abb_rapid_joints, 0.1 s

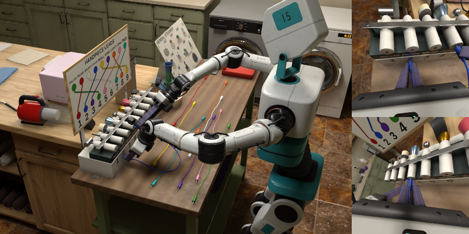R joints 100 -8 -105 60 -93 31 -94, 618 241 137, 49 62 -61, 6 -72 -69, 11. L joints 111 63 -122 94 -95 45 -139, 609 364 54, 56 -10 -82, 6 -99 16, 11. Torso joints 360. Base. Camera -129 1475 1119, 35 -76 -55, -91 -42 0
T_ROB_R: MoveAbsJ [100.1,-7.7,-104.8,59.9,-93.4,31.4,-93.5], vmax, fine, tool0;
T_ROB_R: g_MoveTo 10.8;
T_ROB_L: MoveAbsJ [111.3,62.9,-121.8,94.4,-95.0,44.6,-139.0], vmax, fine, tool0;
T_ROB_L: g_MoveTo 10.9;
Set_torso [359.9];
Set_base [0.0,0.0,0.0];

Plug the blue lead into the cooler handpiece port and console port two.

T_ROB_R: MoveAbsJ [98.9,-8.7,-104.2,56.0,-92.2,31.2,-96.8], vmax, fine, tool0;
T_ROB_R: g_MoveTo 0.0;
T_ROB_L: MoveAbsJ [110.2,61.3,-121.4,91.7,-94.9,43.0,-139.5], vmax, fine, tool0;
T_ROB_L: g_MoveTo 0.0;
Set_base [0.1,0.0,0.0];
